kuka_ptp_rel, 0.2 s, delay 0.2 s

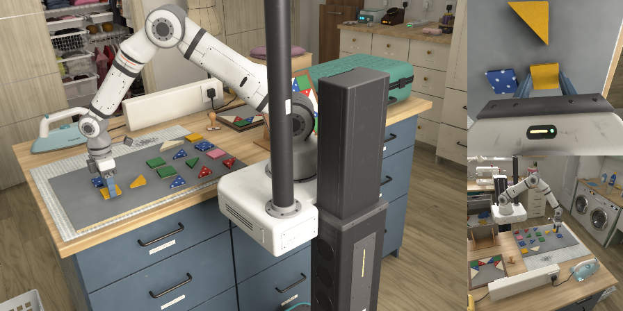R joints -49 45 96 0 39 142, 436 433 25, 0 0 -100, -100 5 0, 53. Torso joints 593. Base. Camera -760 692 683, 77 -46 -45, -55 -83 -8

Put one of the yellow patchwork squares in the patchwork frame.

PTP_REL {A1 3.22, A2 -3.60, A3 3.93, A4 -0.07, A5 -0.33, A6 -3.83}
GRIP(49.6)
